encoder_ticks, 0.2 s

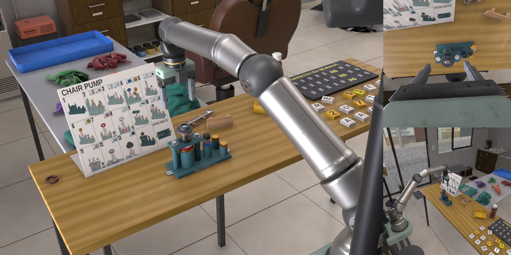R joints -19 45 -20 49 14 88 4, 678 119 234, 0 0 -100, 0 -100 0, 83. Torso joints 503. Base. Camera -428 675 861, 76 -41 -51, -50 -86 -6
1830,2554,1824,2608,2202,3052,2096,83,503,0,0,2048

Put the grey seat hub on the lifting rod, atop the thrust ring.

1864,2626,1833,2434,2213,3150,2110,90,503,0,0,2048
